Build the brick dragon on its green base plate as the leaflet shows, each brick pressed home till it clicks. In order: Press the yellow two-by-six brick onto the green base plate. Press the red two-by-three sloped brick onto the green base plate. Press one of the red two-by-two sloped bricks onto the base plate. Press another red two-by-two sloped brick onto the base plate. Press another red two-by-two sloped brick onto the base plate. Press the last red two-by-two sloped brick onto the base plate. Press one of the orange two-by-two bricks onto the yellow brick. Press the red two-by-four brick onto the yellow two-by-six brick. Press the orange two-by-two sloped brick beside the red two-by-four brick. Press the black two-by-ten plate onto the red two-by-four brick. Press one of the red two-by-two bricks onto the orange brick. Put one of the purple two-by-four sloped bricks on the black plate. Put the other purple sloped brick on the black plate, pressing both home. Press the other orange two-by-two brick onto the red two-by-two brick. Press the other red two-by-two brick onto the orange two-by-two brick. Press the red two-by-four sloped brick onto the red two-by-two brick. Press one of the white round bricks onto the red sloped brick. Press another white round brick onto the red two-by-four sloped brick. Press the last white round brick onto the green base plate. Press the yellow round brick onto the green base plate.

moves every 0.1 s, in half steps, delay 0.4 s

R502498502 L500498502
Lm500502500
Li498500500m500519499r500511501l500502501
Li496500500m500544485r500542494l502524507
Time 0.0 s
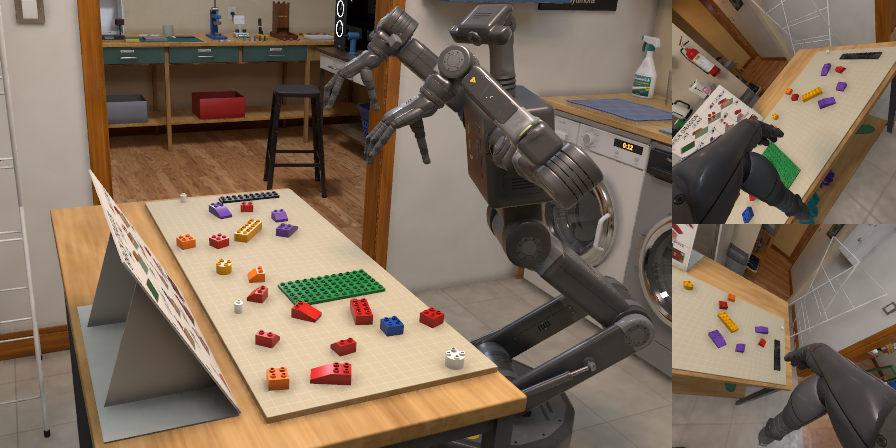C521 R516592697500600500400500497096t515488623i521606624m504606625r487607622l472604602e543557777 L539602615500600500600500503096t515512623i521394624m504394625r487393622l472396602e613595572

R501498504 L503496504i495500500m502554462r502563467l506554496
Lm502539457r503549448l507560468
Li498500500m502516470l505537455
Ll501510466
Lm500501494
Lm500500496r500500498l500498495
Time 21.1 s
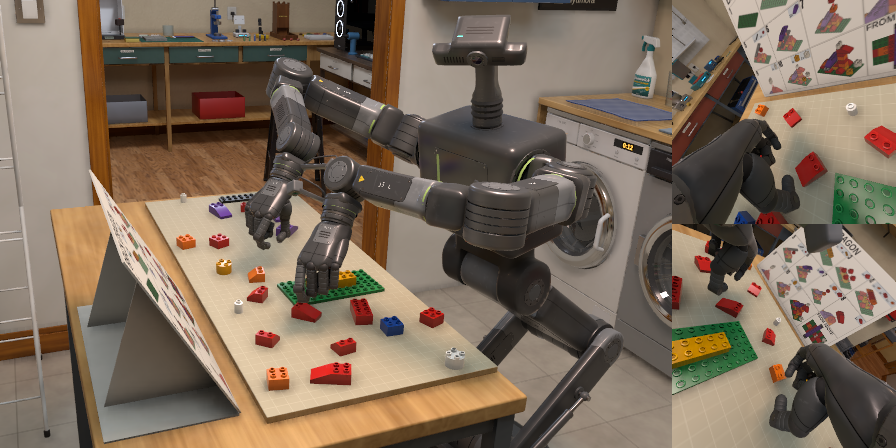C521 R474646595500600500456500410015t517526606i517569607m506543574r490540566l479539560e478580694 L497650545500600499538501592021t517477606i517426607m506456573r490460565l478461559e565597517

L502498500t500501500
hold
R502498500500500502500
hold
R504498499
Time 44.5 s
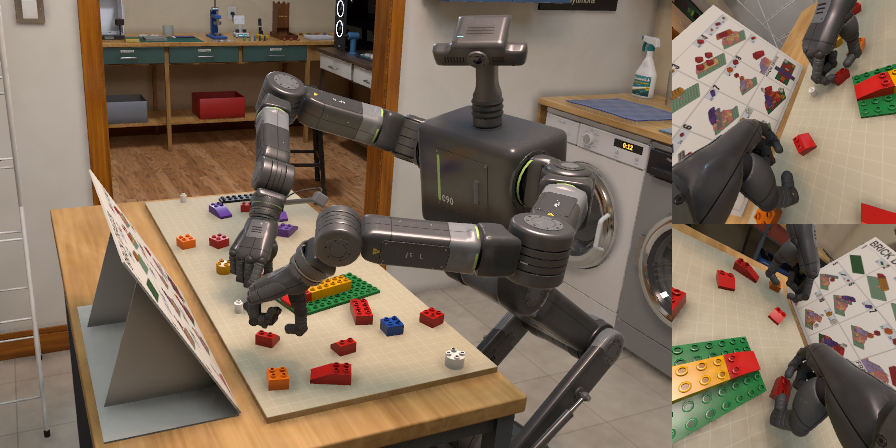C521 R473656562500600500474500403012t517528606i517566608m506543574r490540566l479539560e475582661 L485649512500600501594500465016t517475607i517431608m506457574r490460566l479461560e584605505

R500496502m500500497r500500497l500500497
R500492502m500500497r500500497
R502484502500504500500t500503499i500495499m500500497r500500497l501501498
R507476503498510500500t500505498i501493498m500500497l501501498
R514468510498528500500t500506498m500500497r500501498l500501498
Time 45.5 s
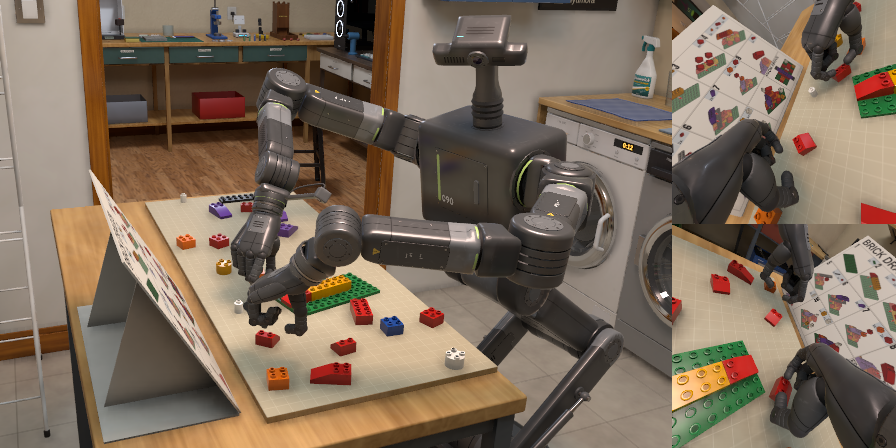C521 R475652563500600500466500406010t518529606i518564608m506543568r490540560l479540555e476579661 L485649512500600501594500465016t517475607i517431608m506457574r490460566l479461560e584605505

R536492522500578500500
R536494522500576500500m500501499r500501499l500501499
R538494520500578500500
R536492520500578500500
R536492520502578500500e536490437
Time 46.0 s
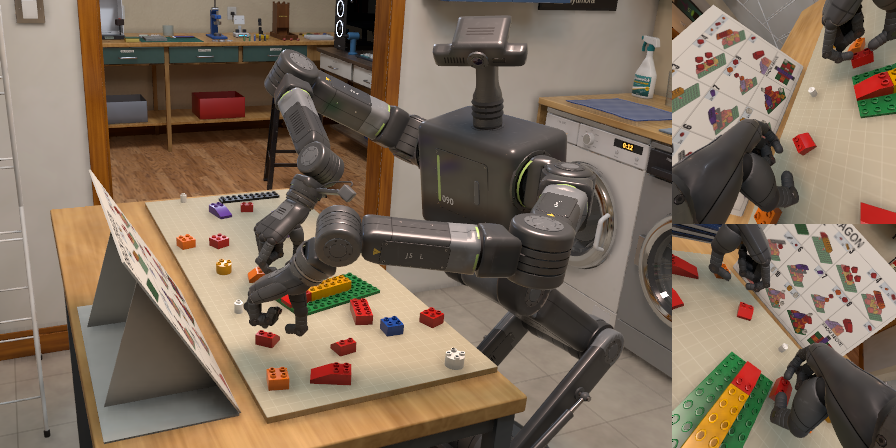C521 R483648568500600500420500440010t518529607i518564608m506544564r490542557l478541552e482569653 L485649512500600501594500465016t517475607i517431608m506457574r490460566l479461560e584605505

R534492522502578500500e534496441
R536494522500578500500e531502446
R539496524500578498500e525506455
R539498524500574498500e522506462
R539500526500570500500
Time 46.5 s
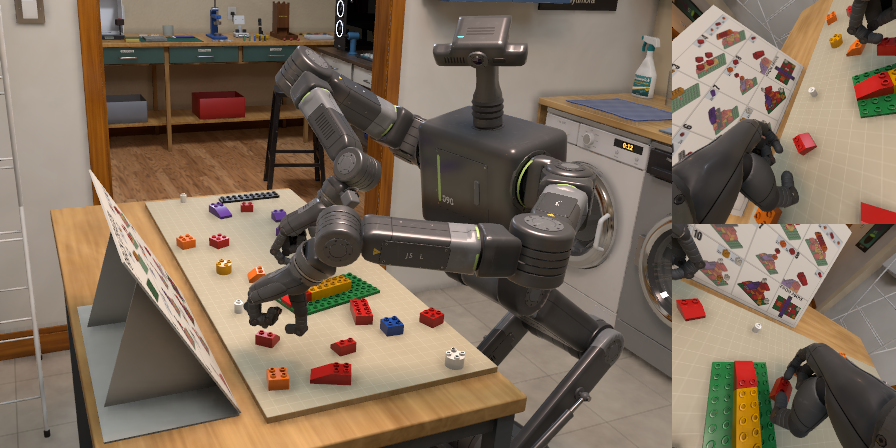C521 R492646573500600500400500508011t518529607i518564608m506545563r490542556l478542551e491564636 L485649512500600501594500465016t517475607i517431608m506457574r490460566l479461560e584605505

R535510524500562500500
R530518519500550500500
R519524513502532498500
R509522506500516500500
R503514504500506500500
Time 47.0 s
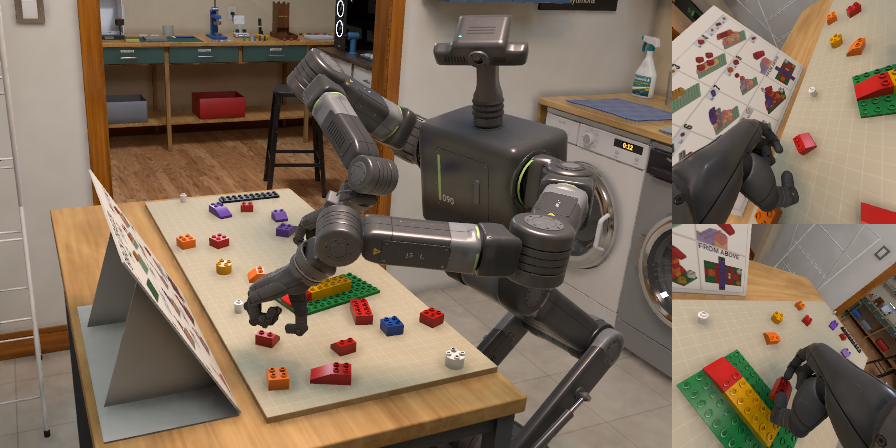C521 R502646578500600500425500566011t518529607i518564608m506545563r490542556l478542551e496566627 L485649512500600501594500465016t517475607i517431608m506457574r490460566l479461560e584605505

hold
hold
hold
R498504500498494500500
R496512499496488503500
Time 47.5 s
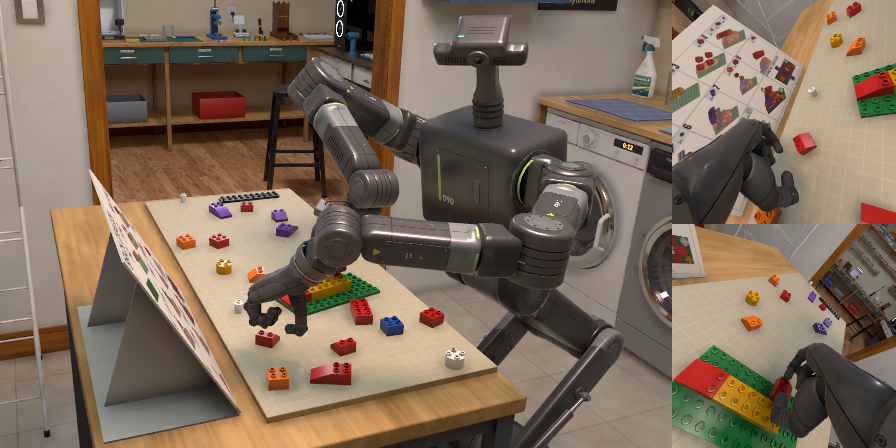C521 R505651580500600500440500580011t518529607i518564608m506545563r490542556l478542551e496569624 L485649512500600501594500465016t517475607i517431608m506457574r490460566l479461560e584605505

R498512498
R500506500498494502500
R502502500
R502500500e495512497
R502500500
R502500502
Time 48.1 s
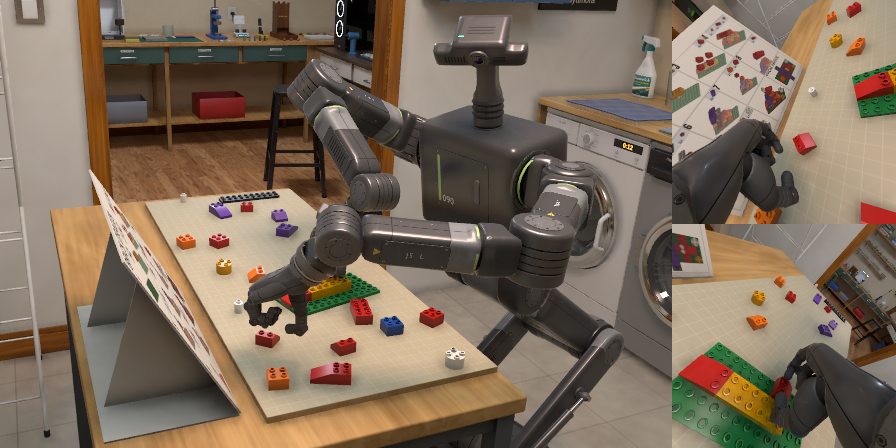C521 R504653579499600499435500576011t518529607i518564608m506545563r490542556l478542551e496570624 L485649512500600501594500465016t517475607i517431608m506457574r490460566l479461560e584605505

R501498504
R499500506
R499500504
R500502502
R500506502
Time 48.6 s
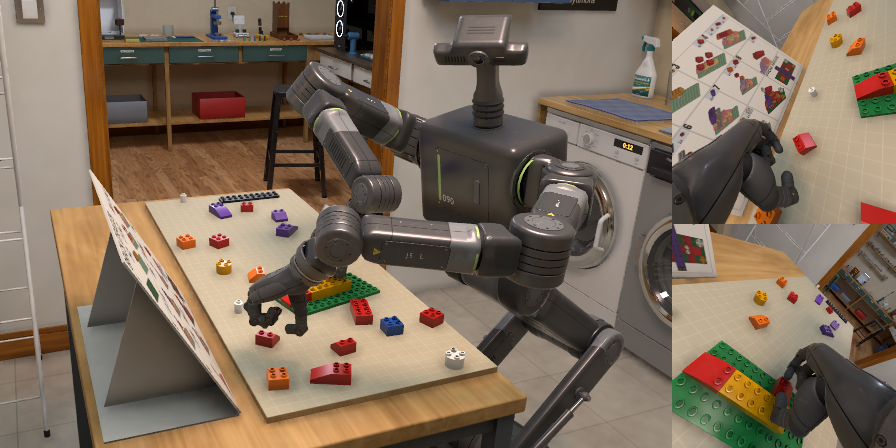C521 R505653579498600499435500576011t518529607i518564608m506545563r490542556l478542551e496571624 L485649512500600501594500465016t517475607i517431608m506457574r490460566l479461560e584605505

R501508504
hold
hold
R501504504t500504498i501495498
R501500504t500500501i500499500
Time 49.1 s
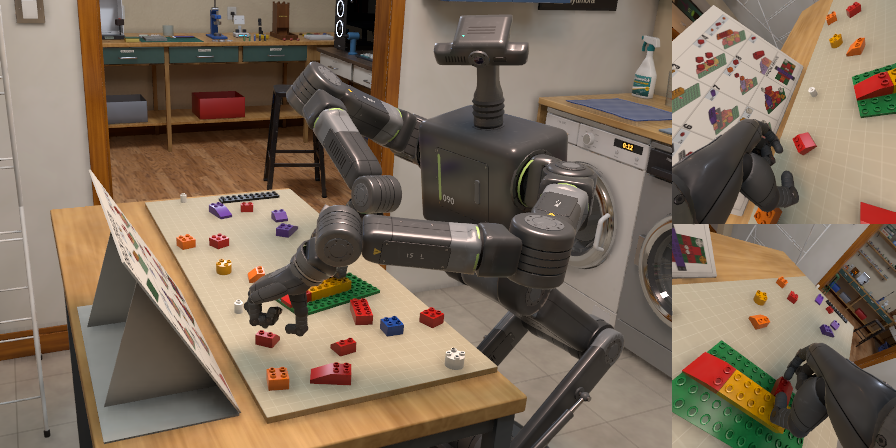C521 R504654579498600499435500576011t518529607i518564608m506545563r490542556l478542551e495571624 L485649512500600501594500465016t517475607i517431608m506457574r490460566l479461560e584605505

R501496504t500499500i500501500
R501492504499500496500t500498500i500502500
R500486510492500491500t500497500i500503500
R499486518485500484500t500498500m500499504r500499502l500499501
R499500527476500478500m500499506r500499504l501498505
R499516529473500474500m500500506r500499503l500499503
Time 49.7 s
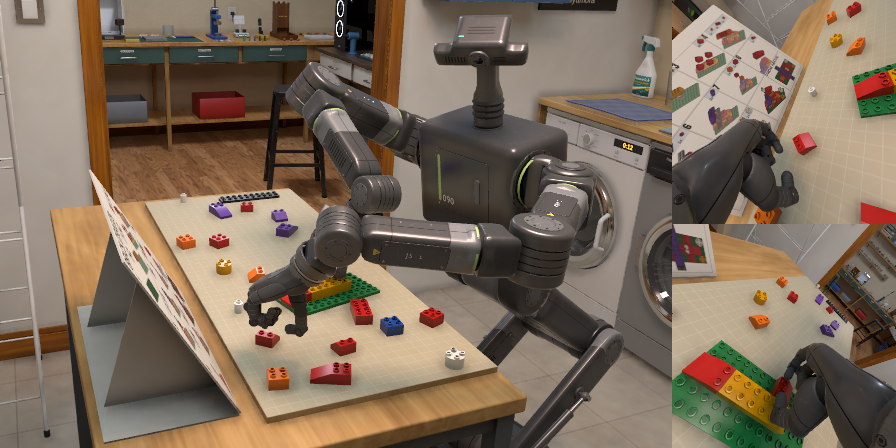C521 R504653579499600499435500576012t518528607i518565608m506545563r490542556l478542551e495571624 L485649512500600501594500465016t517475607i517431608m506457574r490460566l479461560e584605505

R500528520481500483500m500500506r500499506l501499505
R500530510491500494500m500499505l501499504
R502528502m500499504r500499505
R500526502r500500502l500500502
R498522502t500499502r500500501l500500501
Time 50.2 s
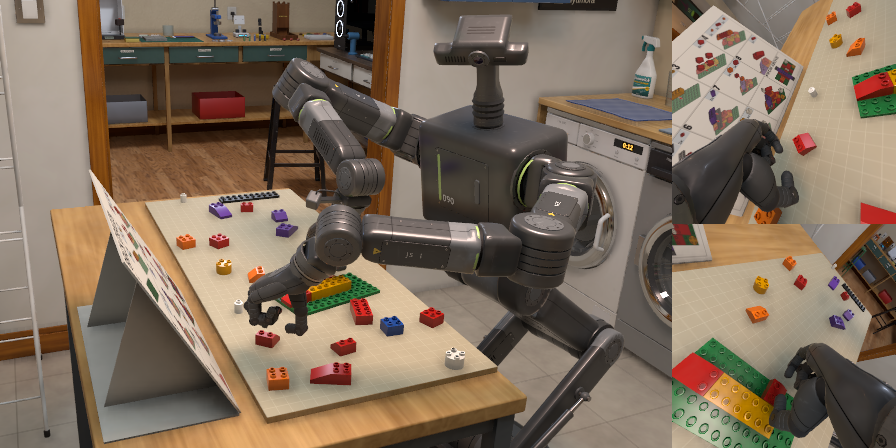C521 R505654583514598483436522574015t518526607i518567608m506544569r490541560l478540555e487571636 L485649512500600500594500465016t517475607i517431608m506457574r490460566l479461560e584605505

R497520505
Rt500498505
hold
Rt501498506
R497510507 L497494505
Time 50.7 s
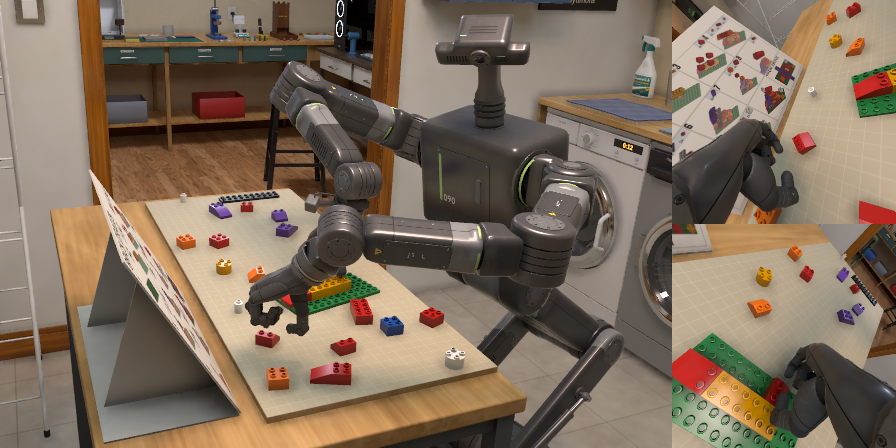C521 R505657583515597480436525573013t517528602i518567608m506543574r490540566l479539559e485574639 L485649512500600501594501465016t517475607i517431608m506457574r490460566l479461560e584605505

R497496507t501497507 L492486512
R499488504 L482482526
R501482504t501497506 L471484542
R501472506502502500500t501496504i499501500 L473494543498502498500
R498460513502506502500t500499500 L483504531
R486452533502516502500t500501497i500501500 L495510515
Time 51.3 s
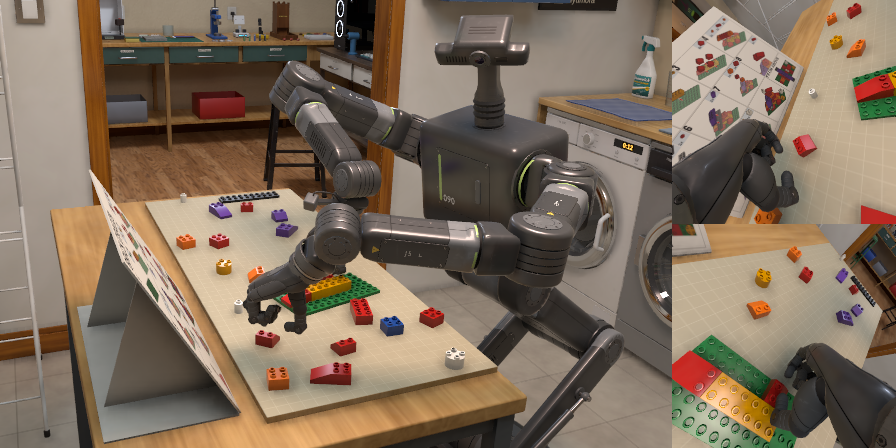C521 R505656584516597480437525573014t517527607i518567608m506543574r490540566l479539559e485573639 L483648514500600501594500465016t517475607i517431608m506457574r490460566l479461560e582604506

R472454560502528502500e492472558
R460462582504540501500t500501498e487476575
R456474593507546503500e486484580 Le498496500
R456486593507550503500e485494578
R457494589506552501500e488500571 L500498502
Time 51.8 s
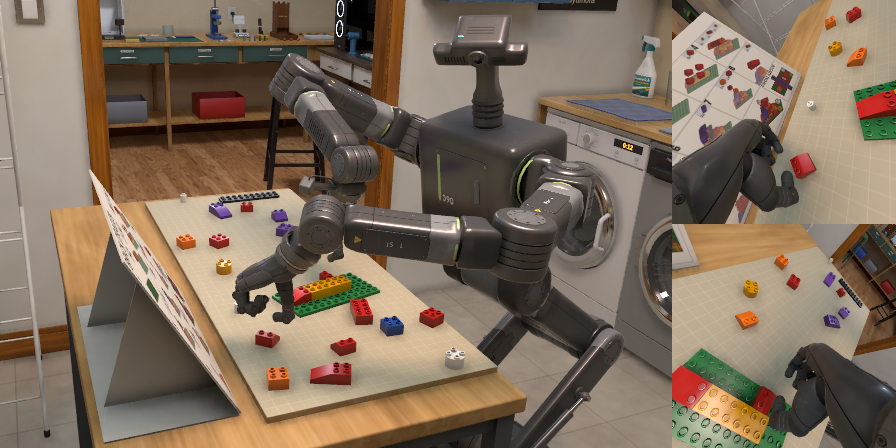C521 R503648587514597481442524578016t517525608i517568608m506543574r490540566l479539559e485570642 L479649519501600500593499464016t517475607i517431608m506457574r490460566l479461560e578604508

R458498585506554501500
R460498582508556501500
R461498580508556501500
R461500578508556501500l500500501
R463500578508556499500
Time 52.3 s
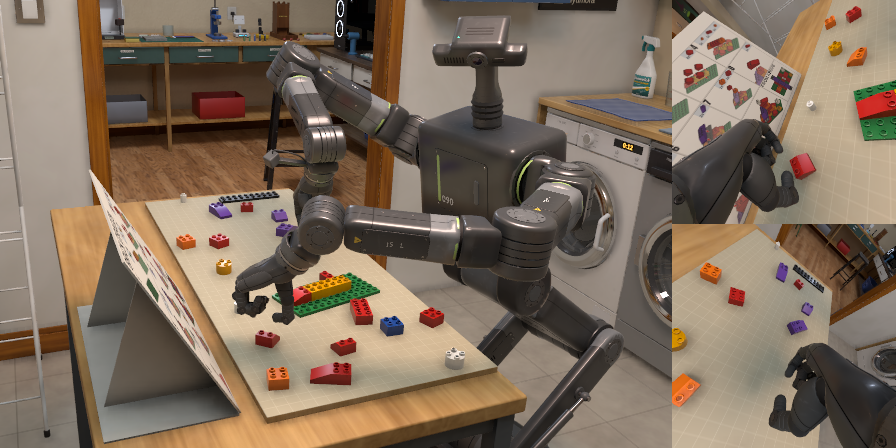C521 R490644611503598481482519597016t517525607i517568608m506543574r490540566l479539559e481566666 L479649520501600500593499464016t517475607i517431608m506457574r490460566l479461560e578604508

R463500578506558499500
R463498578506558499500e506512568
R461498576506556497500
R461498576508556497500
R461500578508556497500
